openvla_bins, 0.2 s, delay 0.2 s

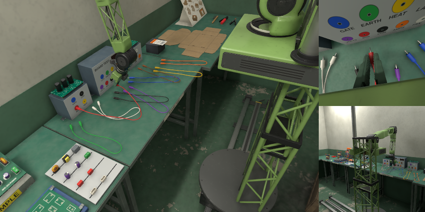R -267 -130 1300, -39 52 76, 47 -60 65, 12. Base. Camera 790, -5 -75 -65

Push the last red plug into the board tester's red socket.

124 127 129 128 129 128 0 128 128 128
